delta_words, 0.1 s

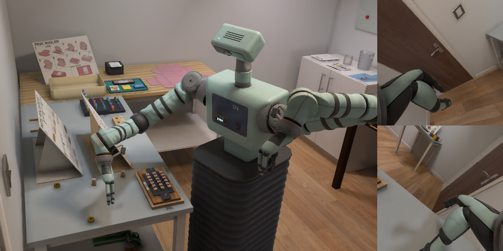R -249 883 1183, 1 100 1, 25 0 -97, 81, tips 13 -19 99, 18 96 101, 3 97 101. L 241 560 883, -1 100 0, 74 1 68, 10, tips 13 -23 105, 12 -55 105, 5 -37 62. Base. Camera 970, 2 44 90, 100 -5 0

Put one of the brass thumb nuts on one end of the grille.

R left 32 near 32 tipnear 1 cw 19 tipleft 1t499499499i500504498m500500501 L right 0t500500500i500500500m500500500 B500500500
